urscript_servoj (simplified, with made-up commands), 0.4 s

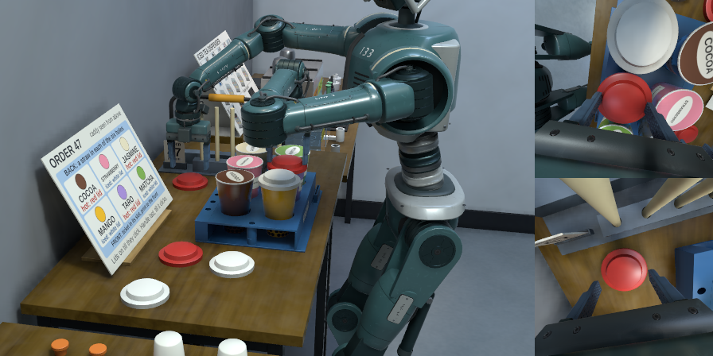R joints 93 25 -118 71 -78 67 -37, 554 -171 59, 0 -1 -100, -98 17 0, 83. L joints 83 21 -86 126 -95 96 5, 292 32 158, 1 1 -100, 99 -16 0, 75. Torso joints 451. Base. Camera 325 1662 769, 1 -93 -38, -100 -1 1
right: servoj([1.6305, 0.4375, -2.0526, 1.2470, -1.3665, 1.1651, -0.6420])
right: rq_move(63)
left: servoj([1.4447, 0.3732, -1.4968, 2.1978, -1.6535, 1.6772, 0.0806])
left: rq_move(82)
set_torso([0.451])
set_base([0.000, 0.000, 0.0000])

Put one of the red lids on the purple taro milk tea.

right: servoj([1.6296, 0.4376, -2.0528, 1.2472, -1.3671, 1.1639, -0.6416])
left: servoj([1.4487, 0.3730, -1.4923, 2.1996, -1.6499, 1.6795, 0.0826])
left: rq_move(92)
set_torso([0.452])
set_base([0.000, 0.000, 0.0002])
